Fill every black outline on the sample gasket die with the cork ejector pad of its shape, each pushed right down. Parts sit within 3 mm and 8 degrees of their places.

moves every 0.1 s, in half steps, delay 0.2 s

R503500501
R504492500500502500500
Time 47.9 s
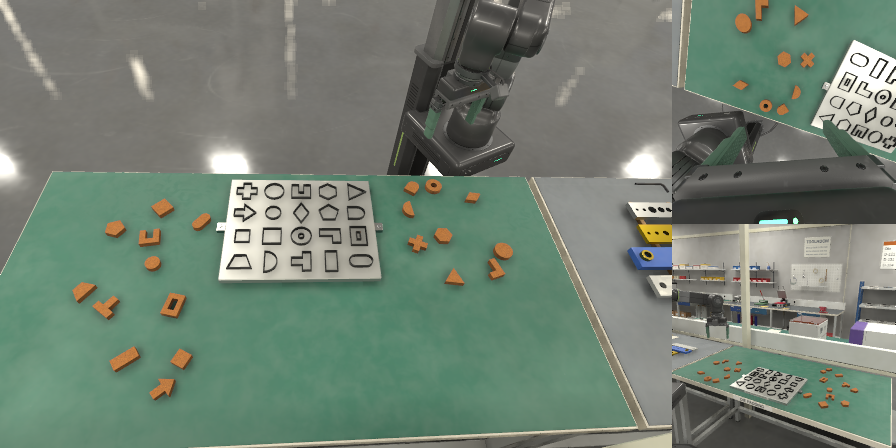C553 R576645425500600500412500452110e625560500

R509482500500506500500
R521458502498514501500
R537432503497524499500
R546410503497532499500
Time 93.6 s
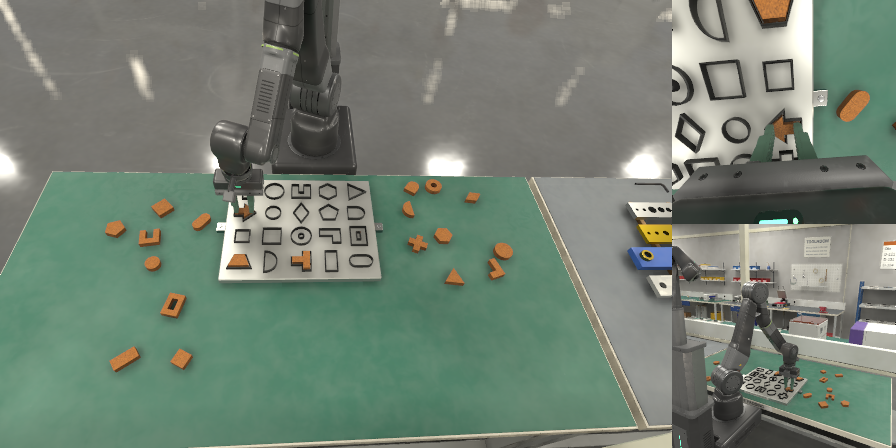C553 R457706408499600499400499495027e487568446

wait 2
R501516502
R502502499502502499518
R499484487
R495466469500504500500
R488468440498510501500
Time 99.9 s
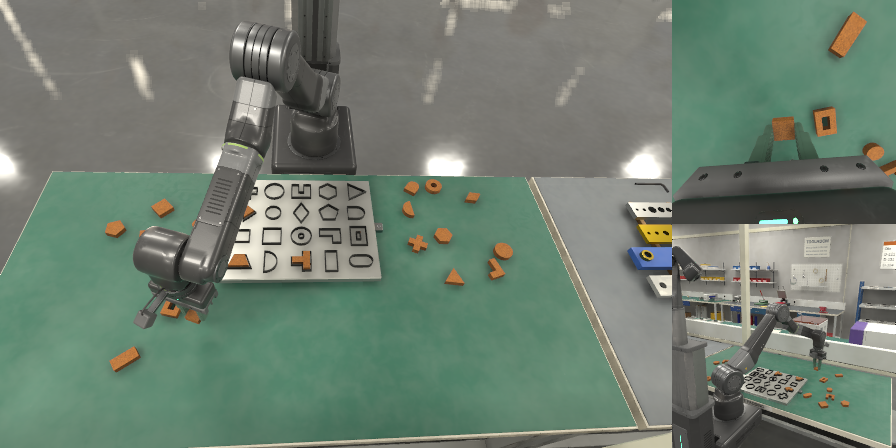C553 R443699334500600499405500531029e480595409

R534498612500478500500
R533498610501480502500
R533500610503480501500
R531502607502480499500
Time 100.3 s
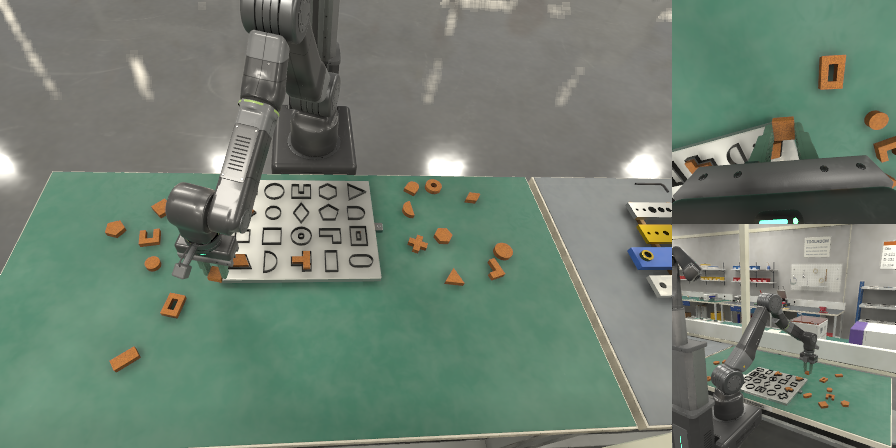C553 R450699360500600499401500514029e484581424

R527506593500484500500
R521510576500488500500
R513510549502490499500
R507508525
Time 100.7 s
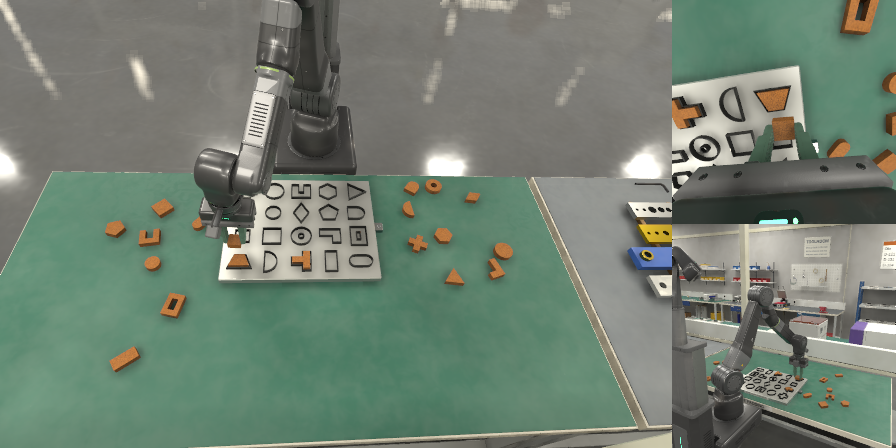C553 R456700382500600499400500500029e487573437

R503504512
hold
hold
hold
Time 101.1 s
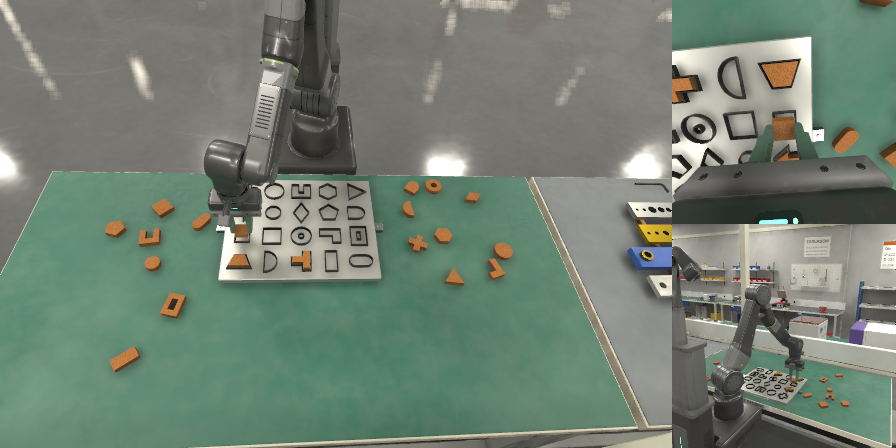C553 R458702389500600500400500495029e488571440

hold
R500500500
R500504500500498500500
R498510501
R499514503
R501516502
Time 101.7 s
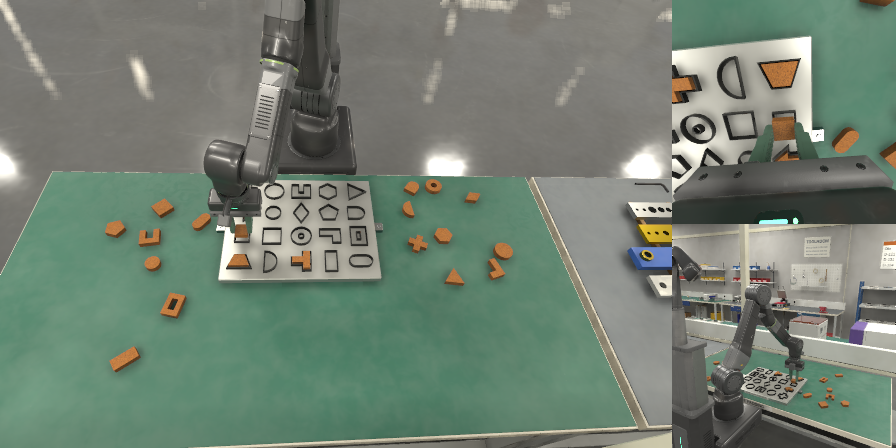C553 R458702389500600500400500495029e488571439

R501514502
R501508502
R501504502498500501510
R501506502498500501507
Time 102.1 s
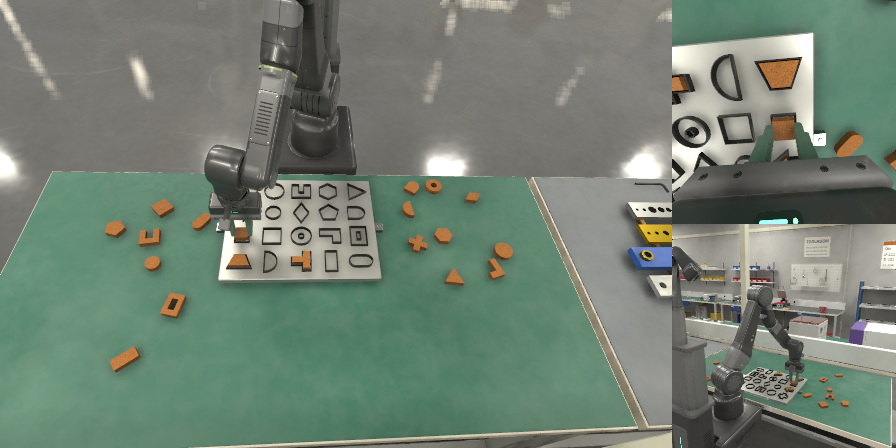C553 R458705390500600500400500495029e487573437

R501504502500500500500
hold
hold
R501488502
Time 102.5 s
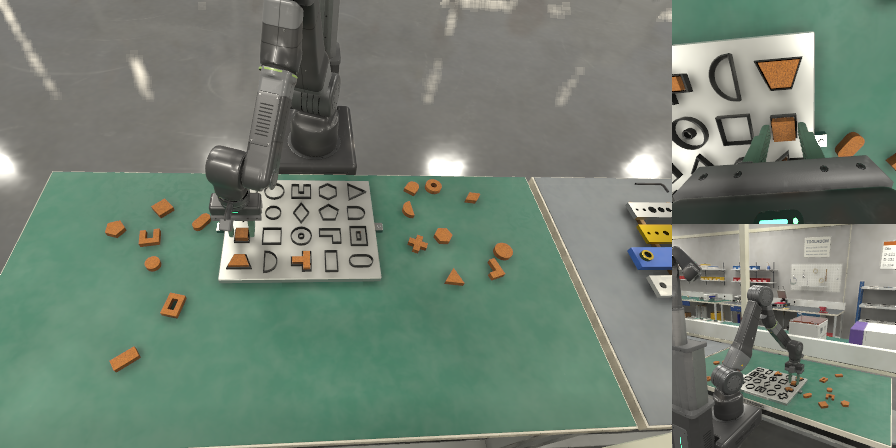C553 R458706390500600500400500495039e487573436

R501478502
R500478500
R502486499
hold
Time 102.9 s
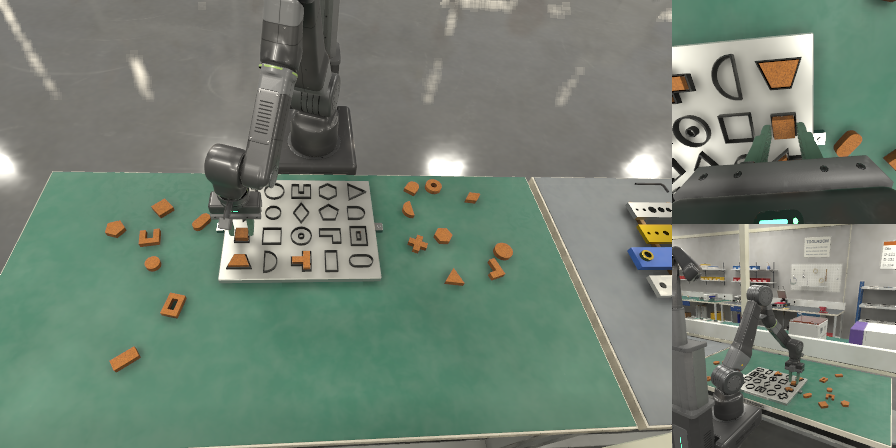C553 R458705390500600500400500495036e487572438

hold
R500500500500500500476
hold
hold
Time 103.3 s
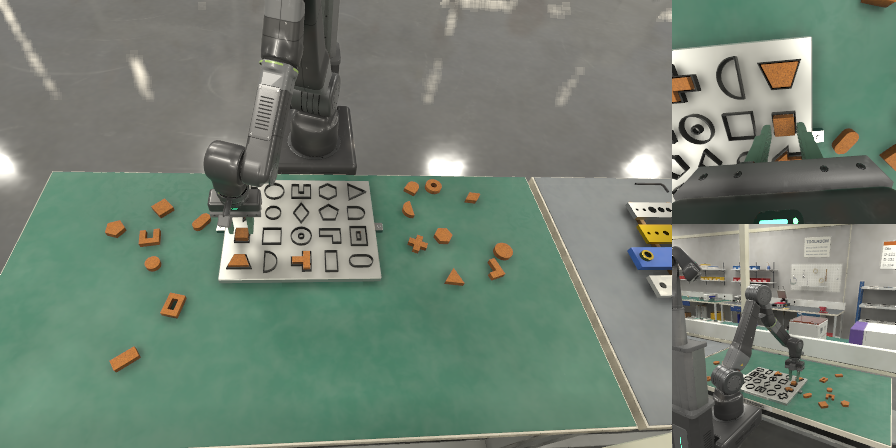C553 R458702389500600500400500495036e488571439

hold
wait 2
R501500502
R501508502
R501514502
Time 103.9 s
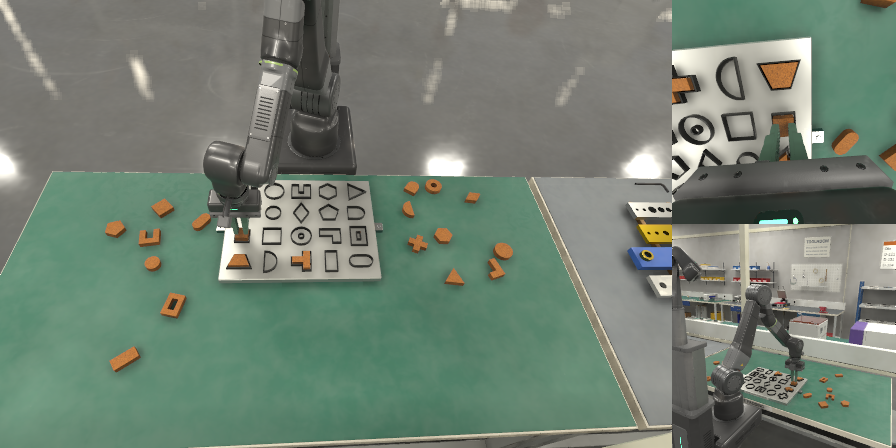C553 R458703389500600500400500495012e488572439

R501514502
R501514502
R501520502
R501522502
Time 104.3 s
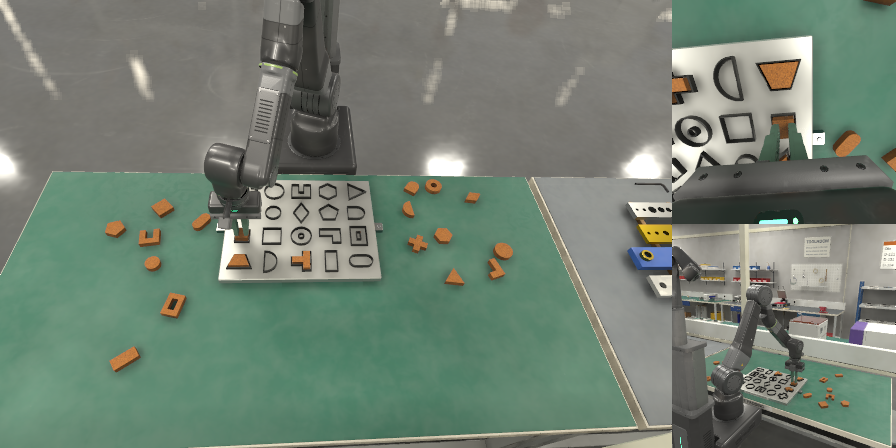C553 R458704389500600500400500495012e487572437

R501528502
R503530501
R503528501
hold
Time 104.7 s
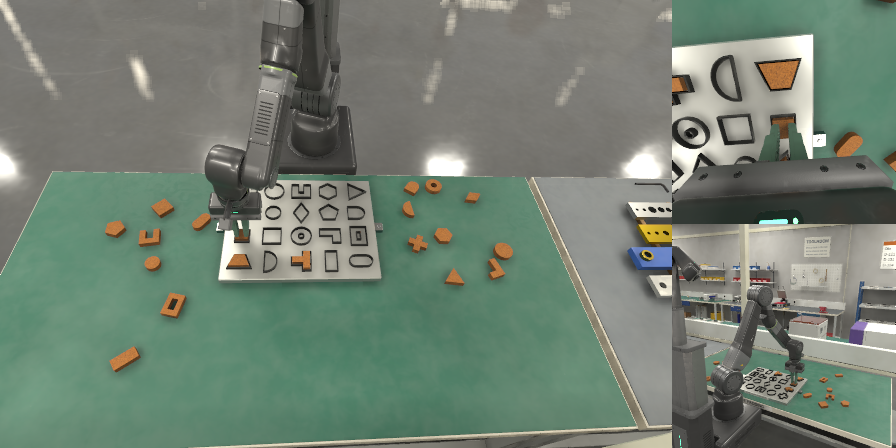C553 R458706389500600500400500494012e487573436

hold
R501518502
R501508502500500500537
R492488497
R479470492500502500500
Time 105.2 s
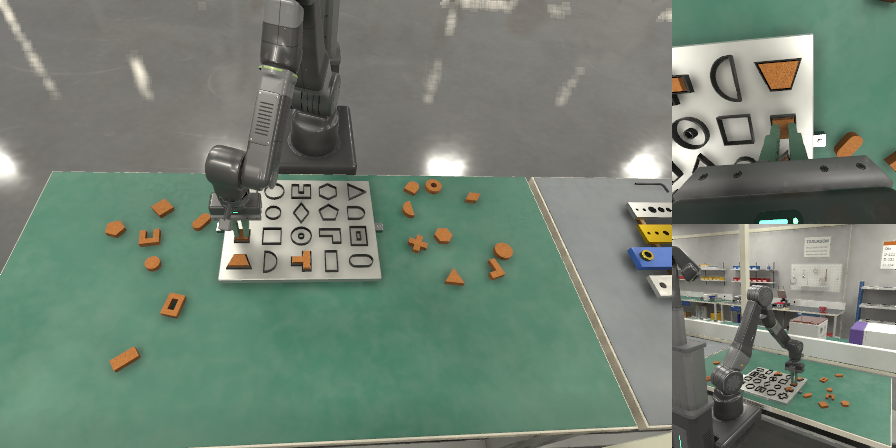C553 R458706389500600500400500494012e487573436

R452466482500504500500
R428476473500506500500
R412490466500506500500
R404496463500506500500
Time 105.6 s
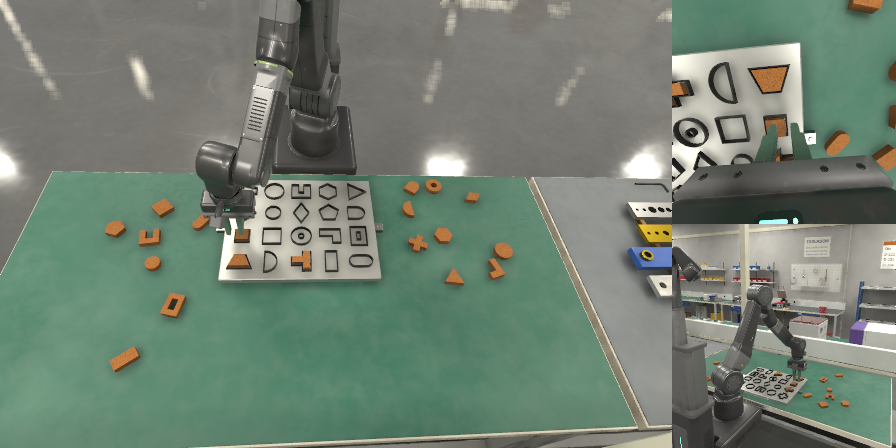C553 R453701387500600500400500496029e485572438

R402500463500506500500
R404500463500508500500
R406500464499508503500
R410500466499506503500
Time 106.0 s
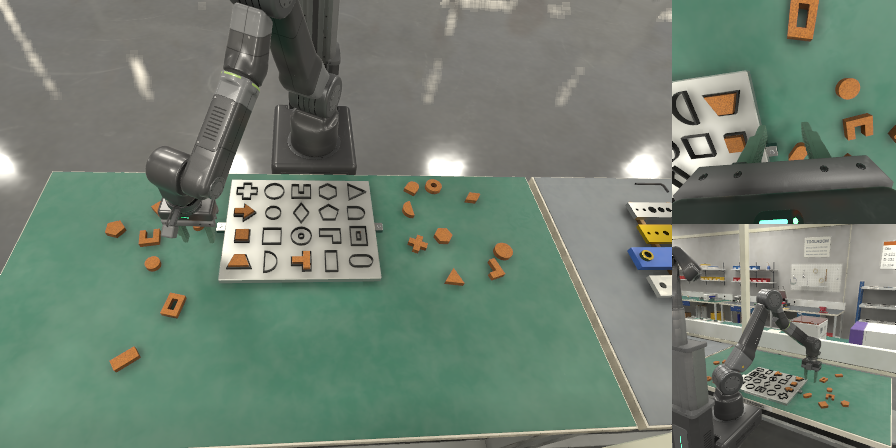C553 R433700379501600500400501500049e475578432

R423502471498504501500
R441504476500504500500
R463502486
R482502495
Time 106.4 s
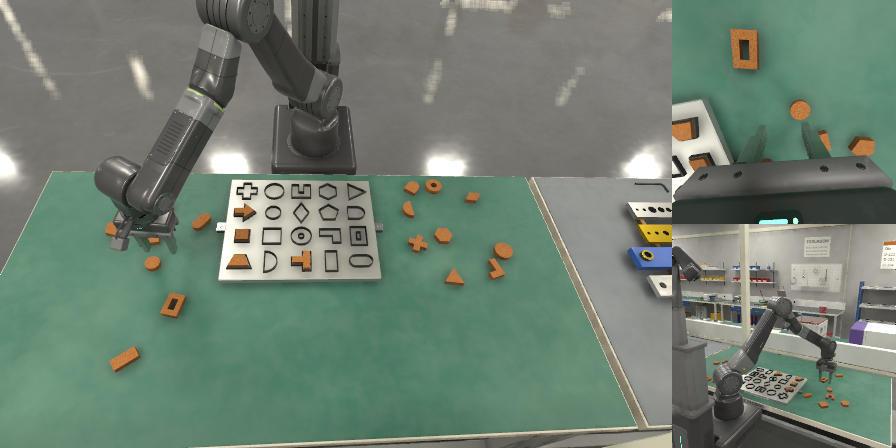C553 R415700372500600500400500505049e464586425

R494500501
hold
hold
R503498501
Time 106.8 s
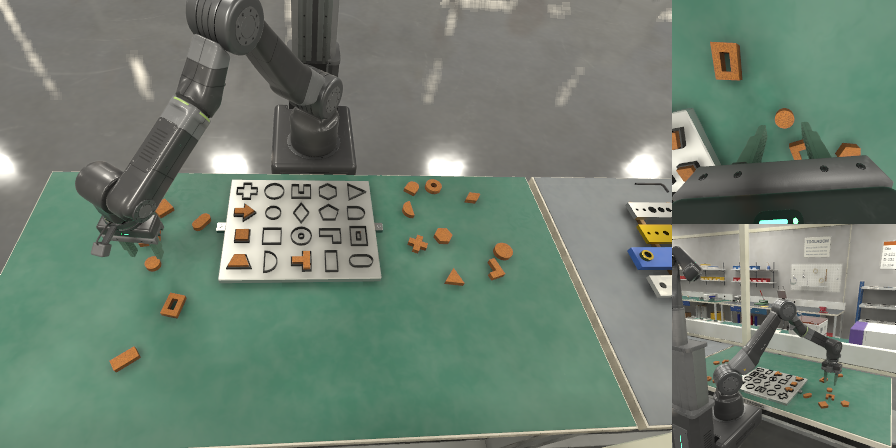C553 R408701369500600500400500506049e461589423

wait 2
R501504502
R501512502
R502526504
R502534504
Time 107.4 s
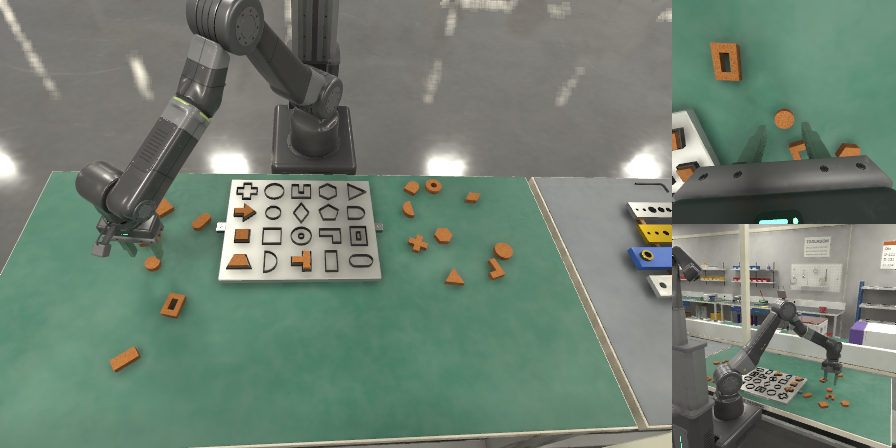C553 R408701369500600500400500506049e461589423

R503536503
R503530501
R501520502
R501510502
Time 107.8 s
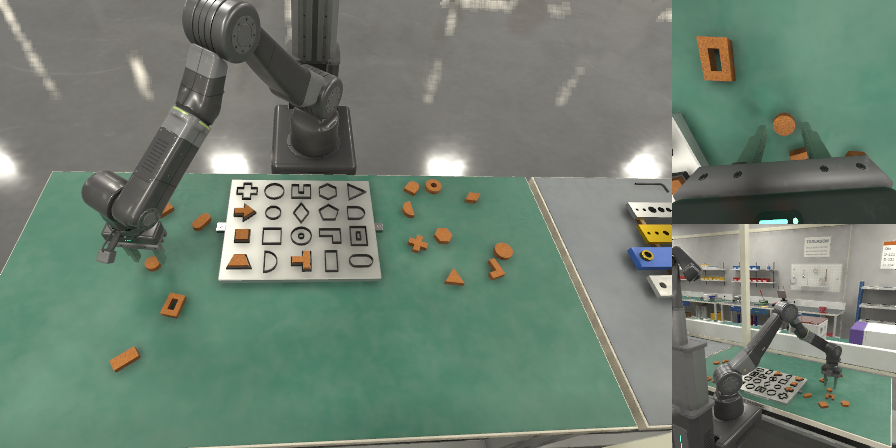C553 R408708370500600500400500506049e459592421

hold
hold
R501498502498502501460
R501498502498502501460
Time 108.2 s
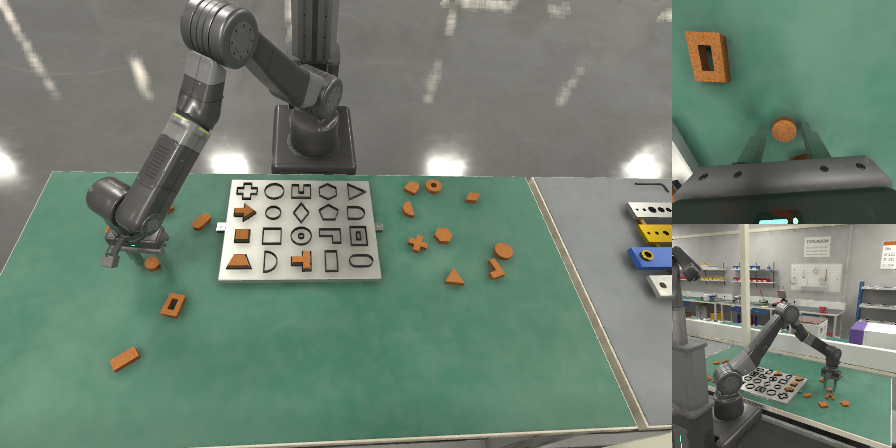C553 R408712370500600500400500506049e458593420

R501498502500500500460
R503498501500500500460
R503498501500500500490
R503498501500500500490
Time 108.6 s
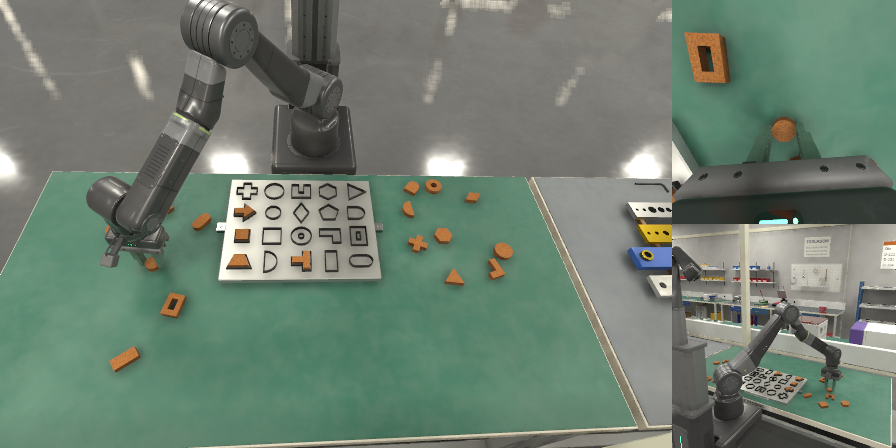C553 R408712370500600500400500507033e458593420

R501498502500500500490
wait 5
R503486503
R509470505
R527452516
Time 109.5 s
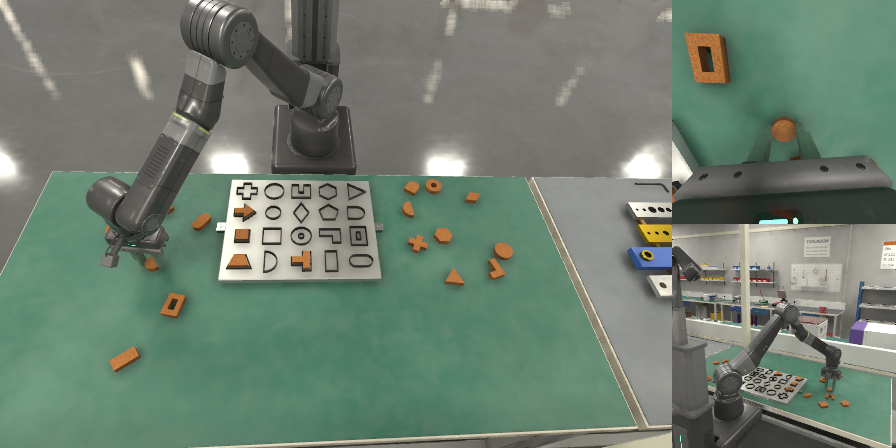C553 R408712369500600500400500507033e458593420

R551444530
R575452545
R593470554
R599486558
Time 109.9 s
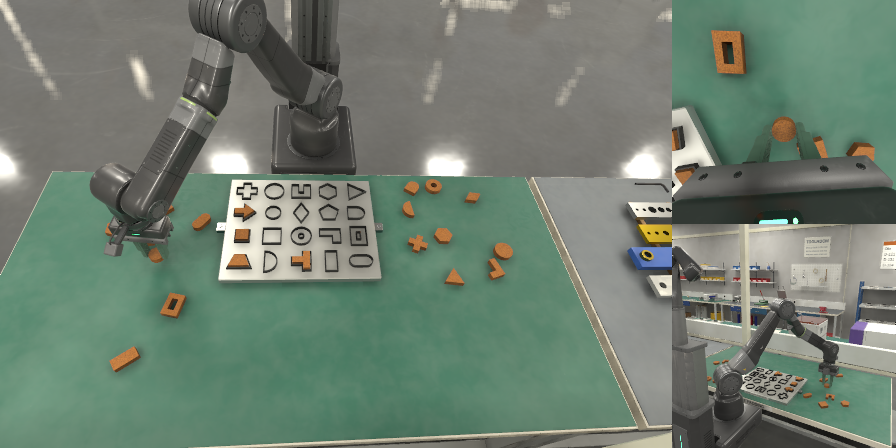C553 R413703373500600500400500507033e464586425

R599496558
R600500560
R602498559
R602498559
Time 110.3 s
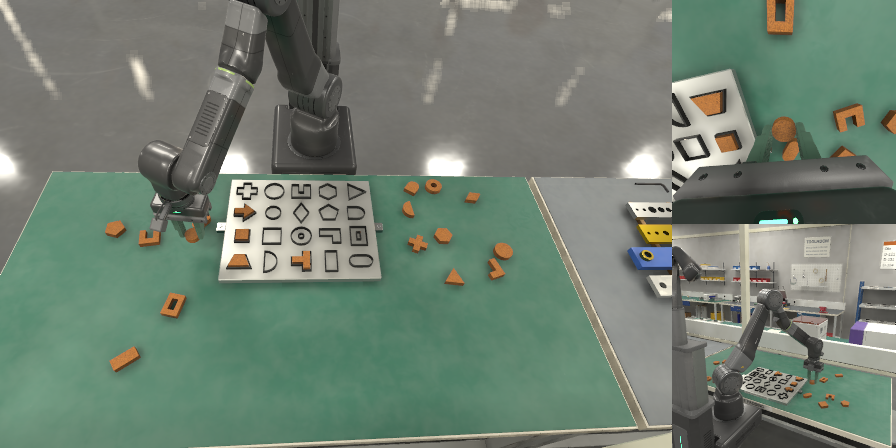C553 R433699384500600500400500507033e476576435

R599500558
R598500556
R596502555
R583506548
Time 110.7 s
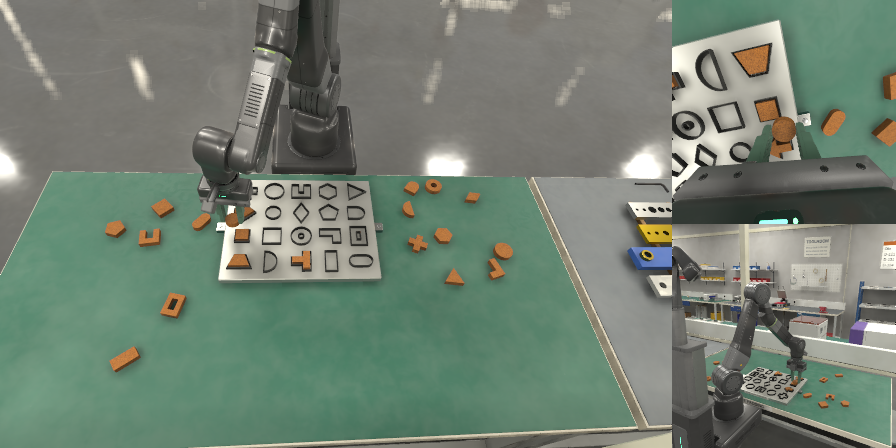C553 R455699397500600500400500507033e487569445

R567510540
R543510527
R524508513
R509504505
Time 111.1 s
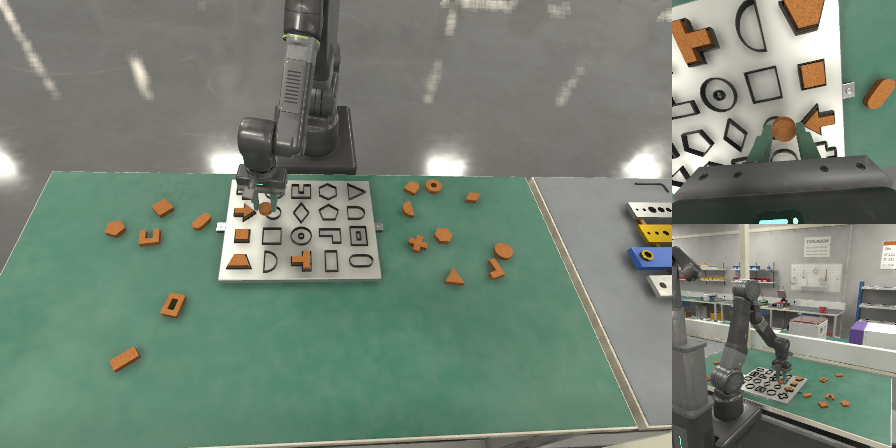C553 R473701407500600500400500507033e496565453

hold
hold
hold
hold
R500500500
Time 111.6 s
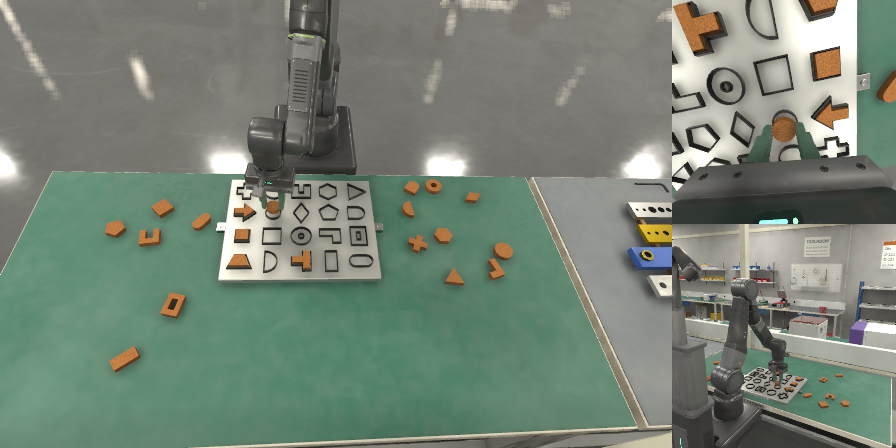C553 R476702409500600500400500507033e497565454

hold
R500500500
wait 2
R500502500
R498504501
R499510503
R499514503
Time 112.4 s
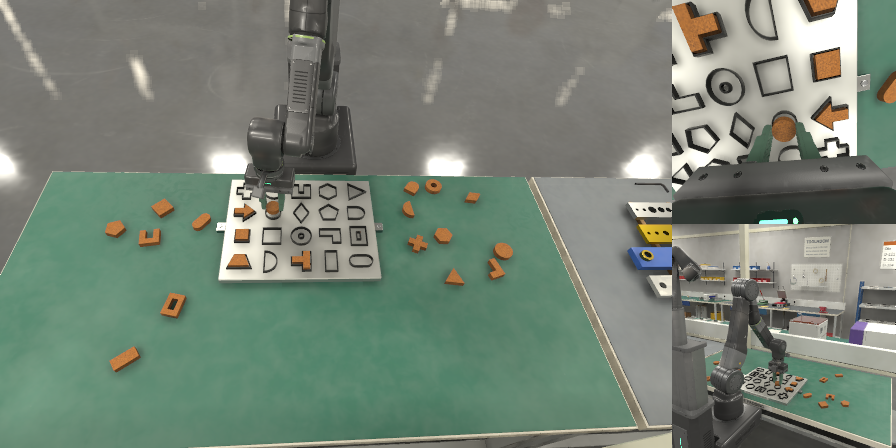C553 R475702408500600500400500507033e497565453

R501514502
R500512500
R500508500
R501506502501500502510
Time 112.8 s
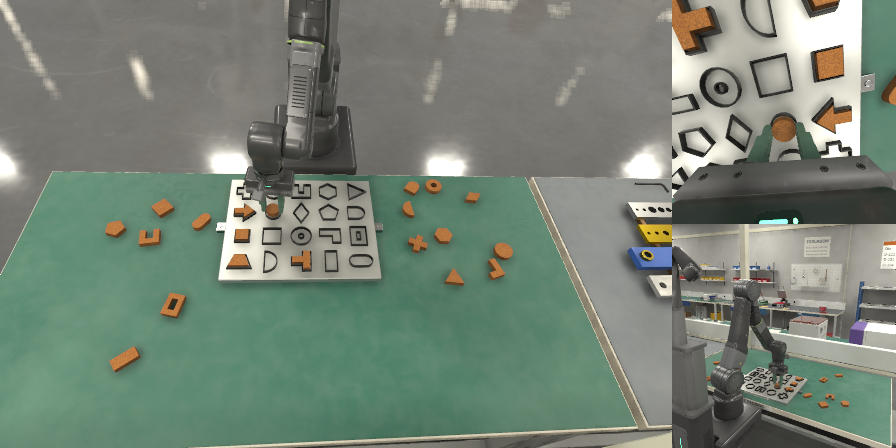C553 R475705409500600500400500507033e496566450

R501506502501500502508
hold
R500506500
R500498500
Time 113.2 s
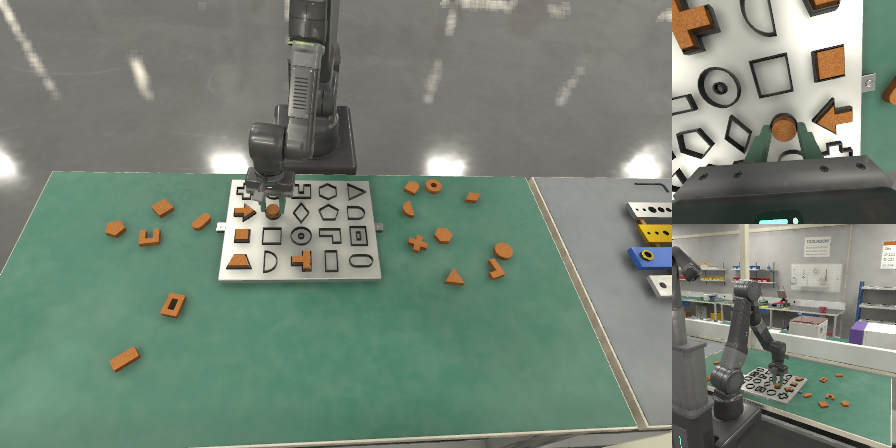C553 R475706409499600500400499507043e496566449

R500486500
R501478502
R501482502
R500488500
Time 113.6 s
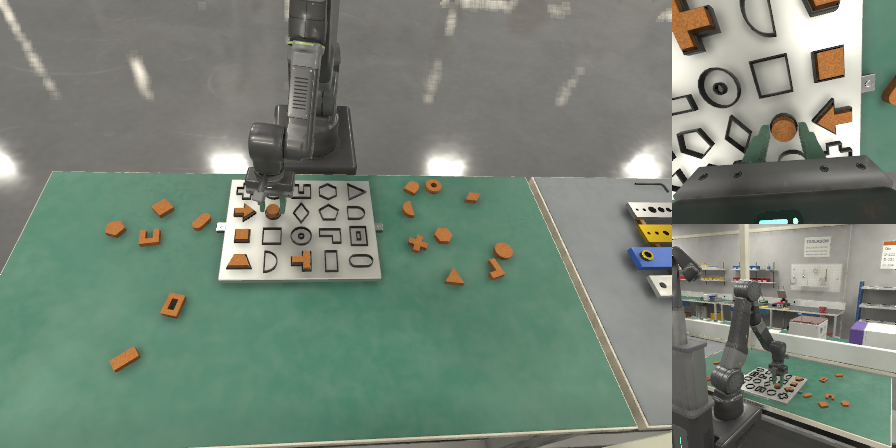C553 R475705409500600500400500507041e496566450

hold
hold
hold
R501500502500500500473
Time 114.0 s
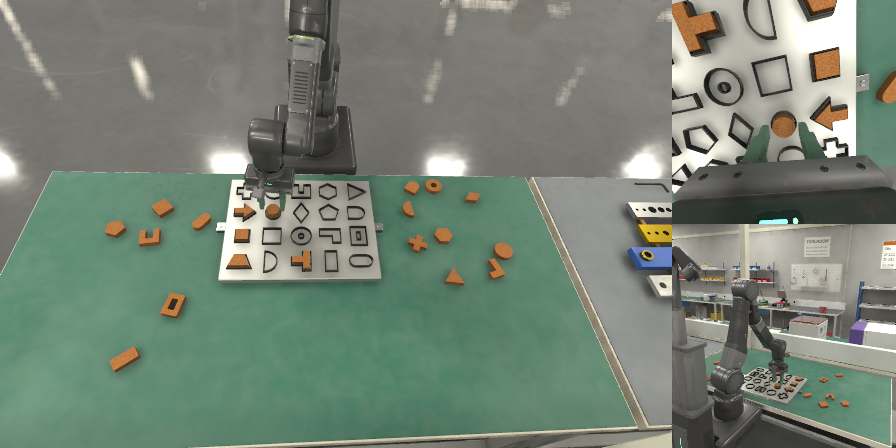C553 R475703409500600500400500507041e497565453

hold
hold
hold
hold
hold
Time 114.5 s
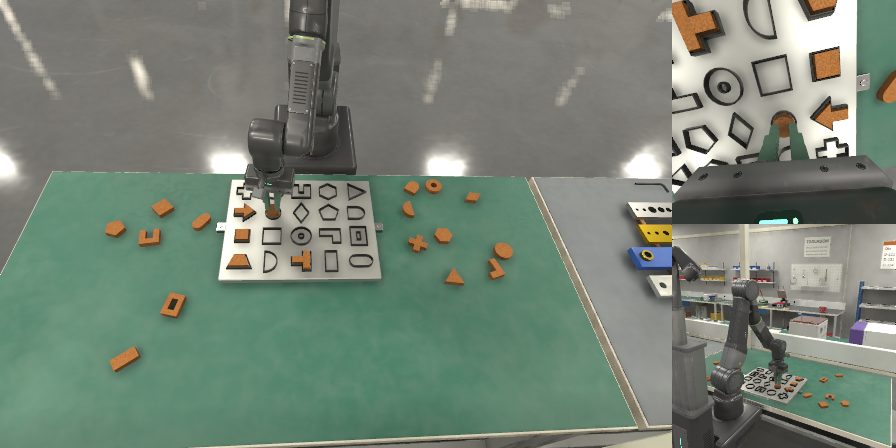C553 R475703409500600500400500507014e497565453

R501504502
R501512502
R500516500
R500514500
R502516499
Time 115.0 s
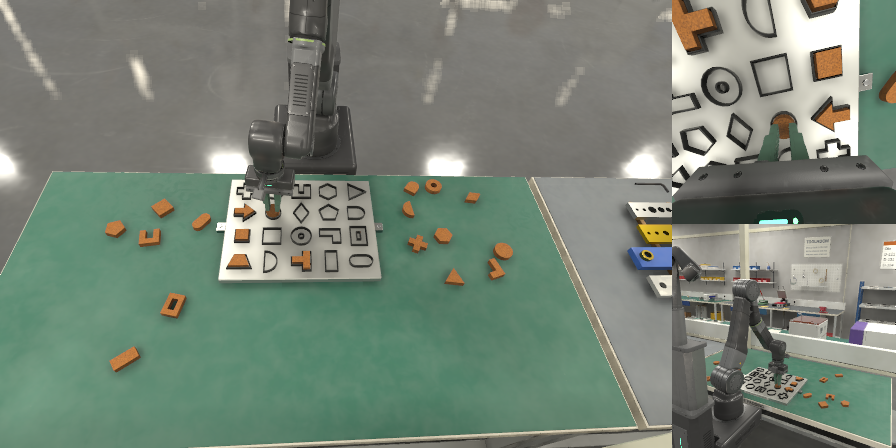C553 R475704409500600500400500507014e496566451

R502520499
R500524500
R500528500
R500526500
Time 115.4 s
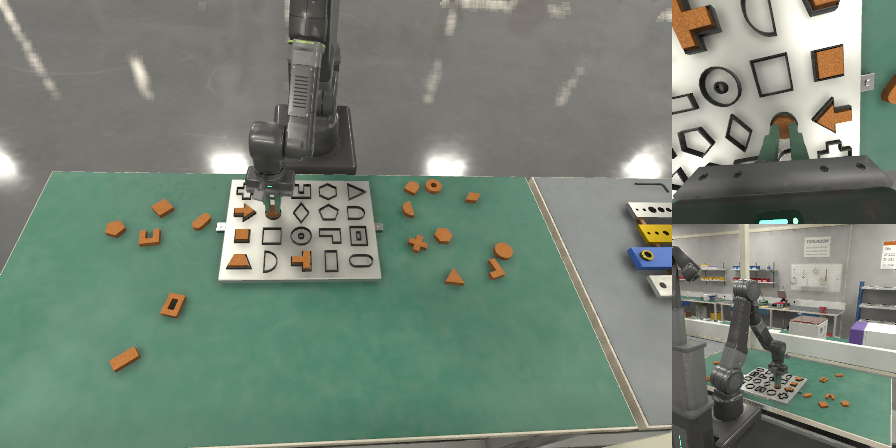C553 R475705409499600500400499507014e496566450

hold
hold
R500516500
R499504498500500500540
R489486496500498500540
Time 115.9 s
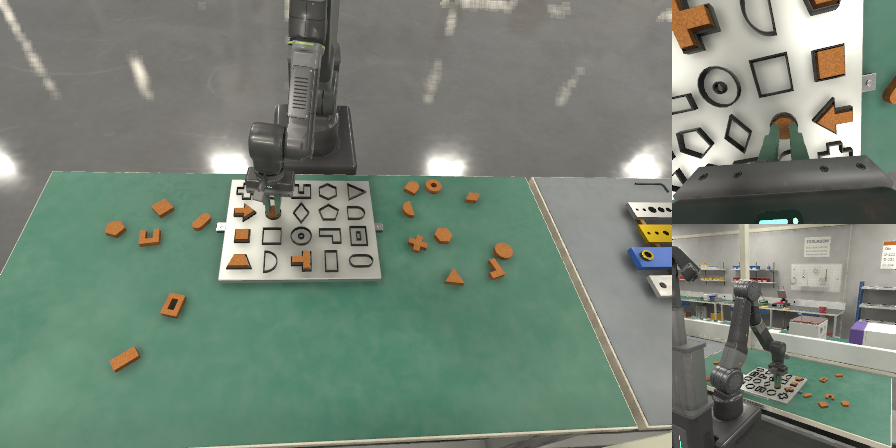C553 R475706409500600500400500507014e496567449

R474468492500496500540
R448468487500494500540
R424480478500494500536
R407492474500492500500
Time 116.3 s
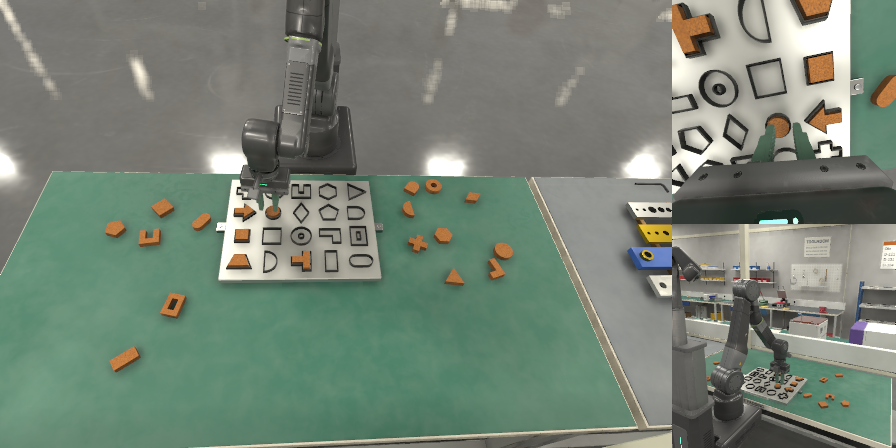C553 R473703408500600500400500505025e495566452

R400498473501490502500
R399500471501490502500
R399500471499490503500
R399498471498490501500
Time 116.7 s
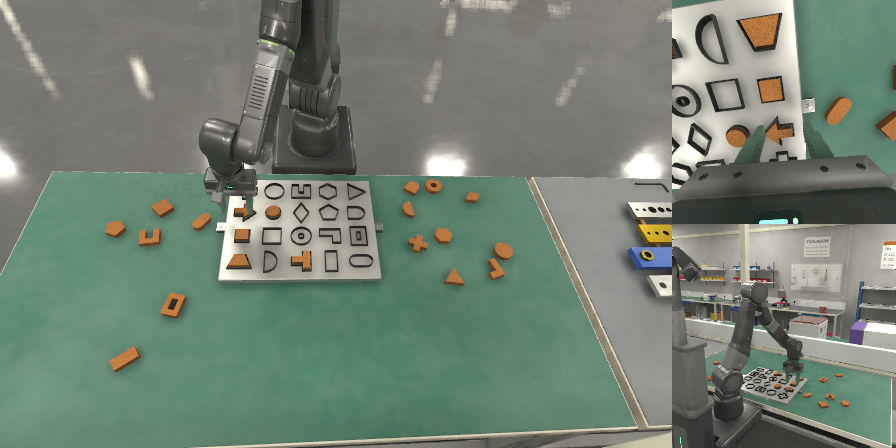C553 R451700402500600500400500498060e487568448

R400498473500488500500
R399500471501488502500
R399500471499490503500
R402498472498492501500
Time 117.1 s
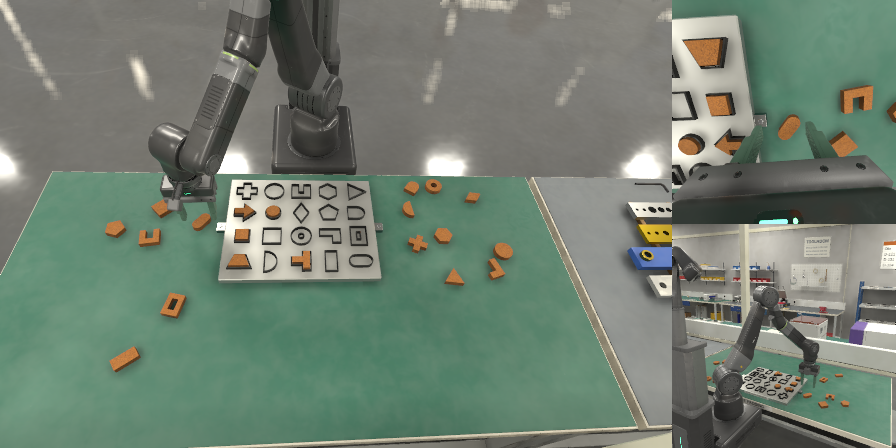C553 R432700396501600500400501491061e475573441

R408500476500490500500
R422502478501492502500
R440504484499494503500
R463502491
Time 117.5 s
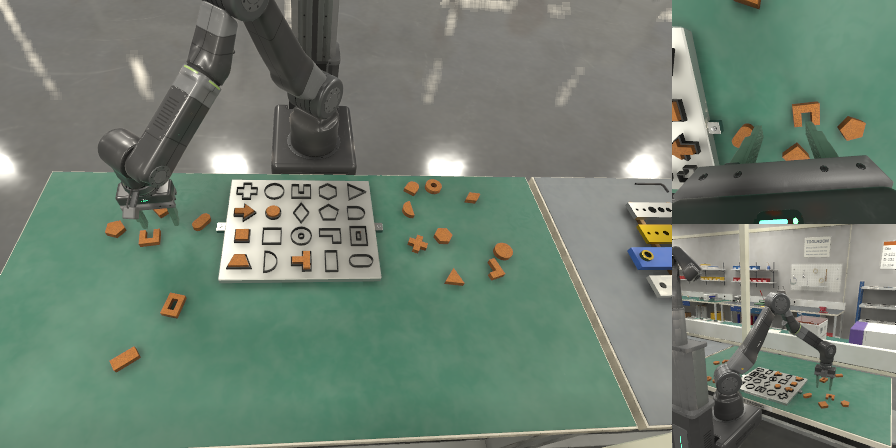C553 R408700390501600500401501483061e463580435

R479502497500498500500
hold
hold
hold
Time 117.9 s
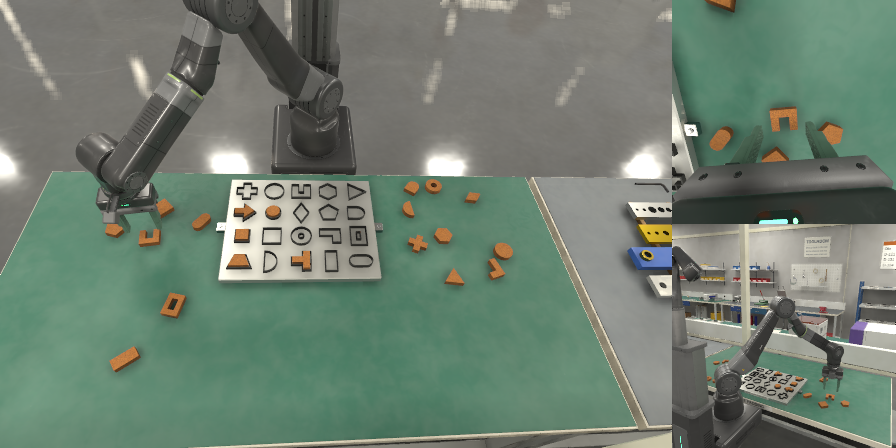C553 R400701387500600500402500481061e458584432

hold
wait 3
R503498503
hold
hold
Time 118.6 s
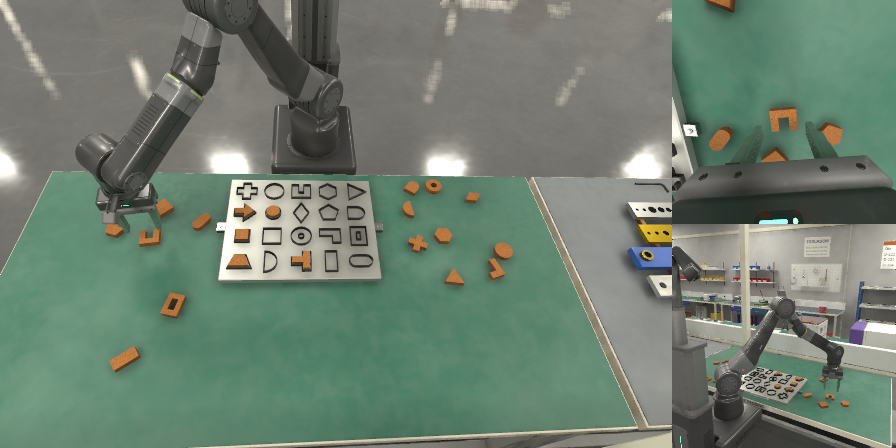C553 R401701388500600500402500481061e457584432

hold
R501504502
R502512504
R503526503
R503534503
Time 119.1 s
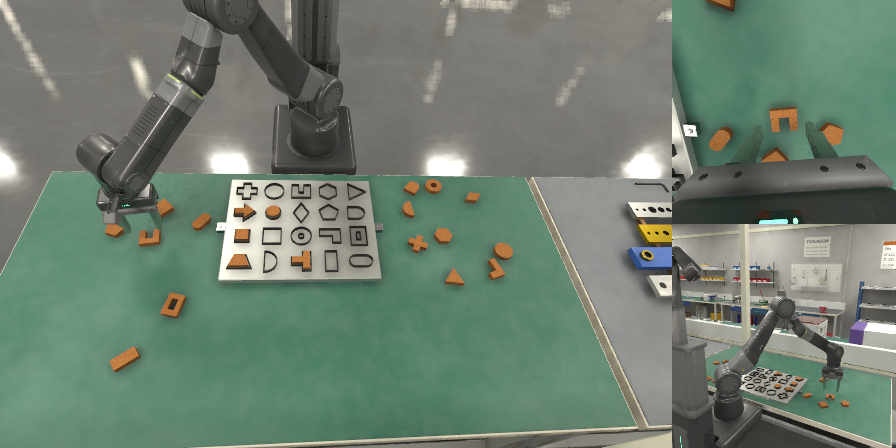C553 R401702388500600500402500481061e457584432

R503536501
R501532502
R501522502
R501510502
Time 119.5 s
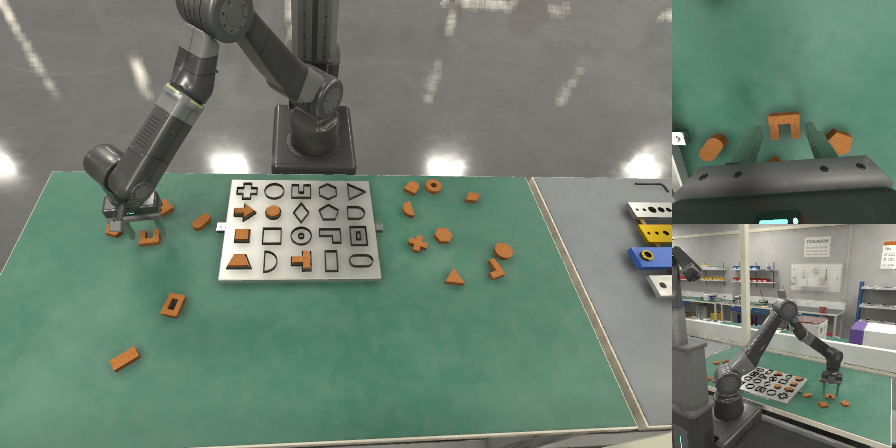C553 R401709388500600500402500481061e455587430

hold
hold
R503498501498500501460
R503500501498500501460
R501498502500500500460
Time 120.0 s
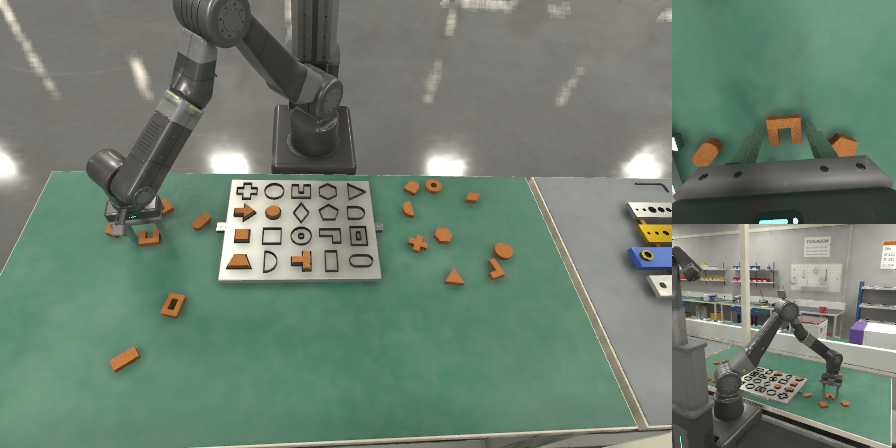C553 R401712388500600500402500481061e454589428

R501498502
R501498502500500500460
R503498503500500500490
R502498504500500500490
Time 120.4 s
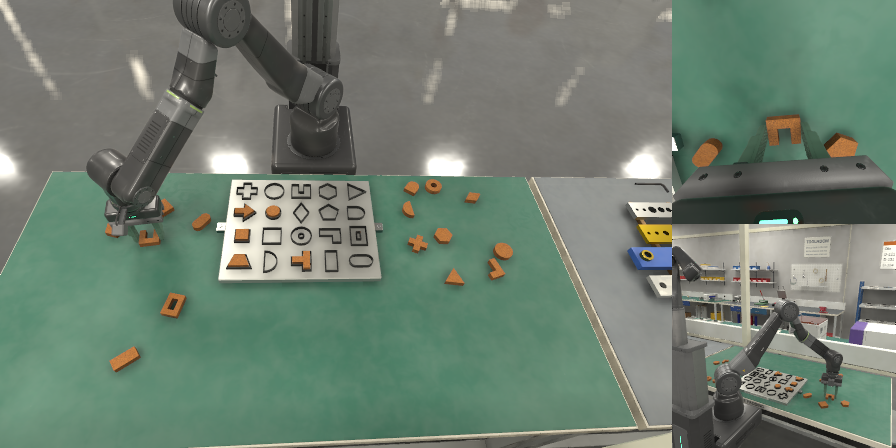C553 R401712388500600500402500481046e454589428

R501498502500500500490
hold
hold
hold
hold
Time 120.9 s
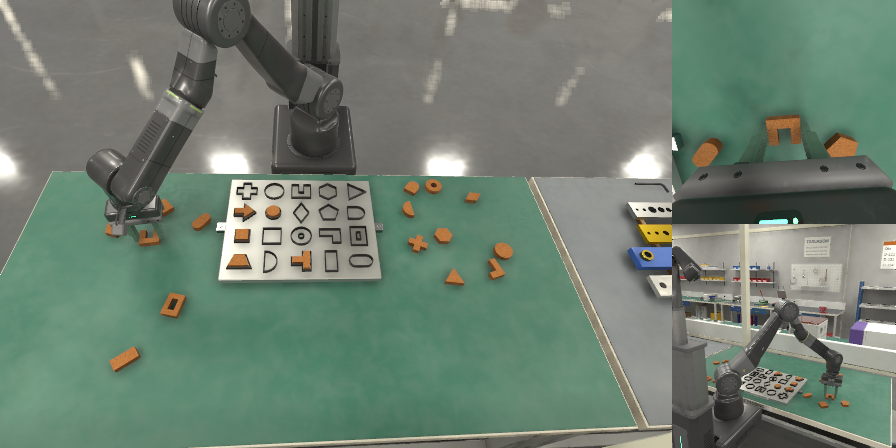C553 R401712388500600500402500481045e454589428

hold
R503486503
R509472505
R527454512
R550444523501502502500
R577452533501504502500
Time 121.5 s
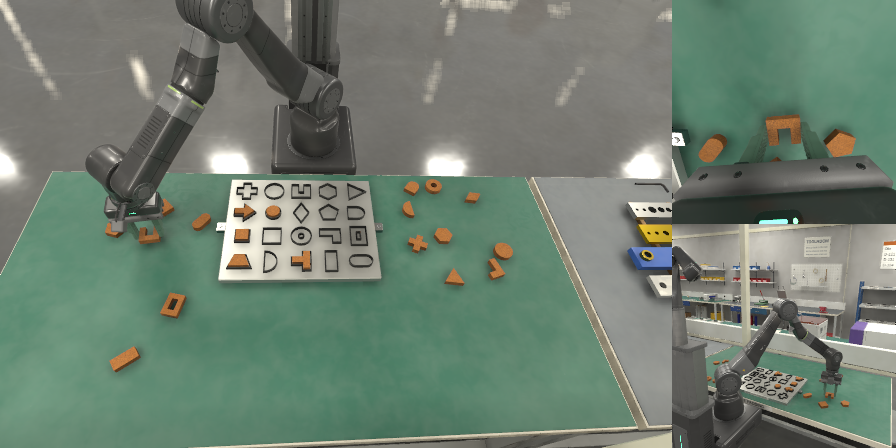C553 R402709388500600500402500481045e455587430

R594470543500504500500
R602486546499504498500
R602494546499504498500
R604498545500504500500
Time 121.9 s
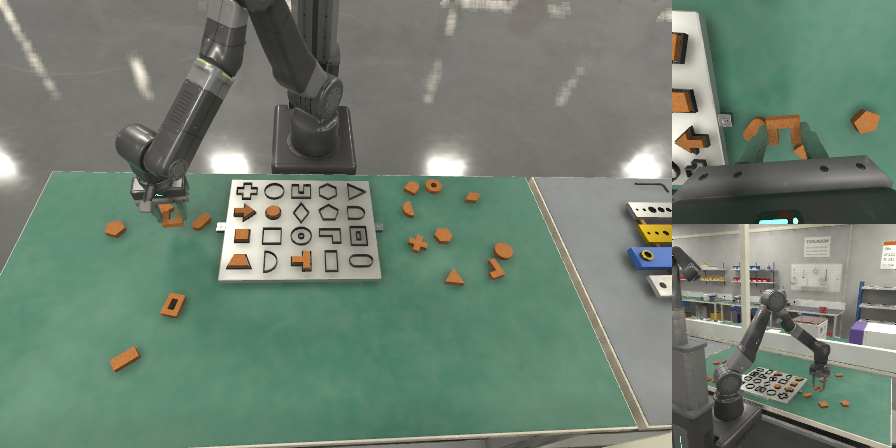C553 R419700396499600500401499483045e467577438

R605500547500506500500
R605500547
R602498546499504498500
R602498546502506499500
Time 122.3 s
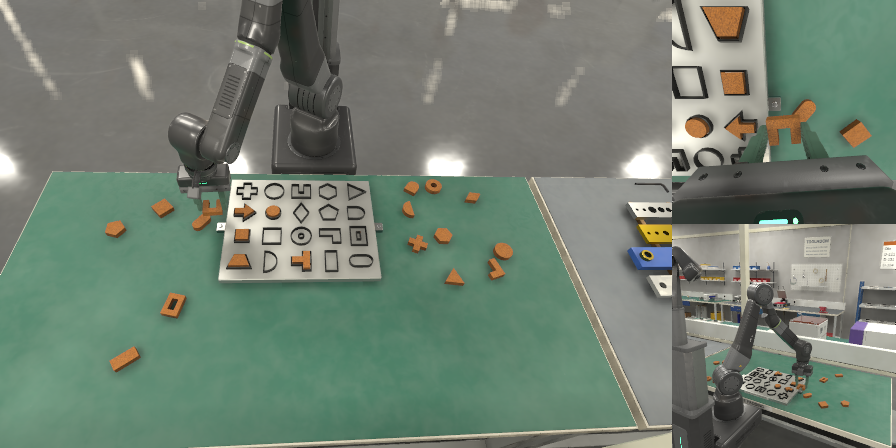C553 R441700405499600500401499487045e480569447

R602500546502506499500
R604500545499504498500
R604500545499504498500
R601500544499504498500
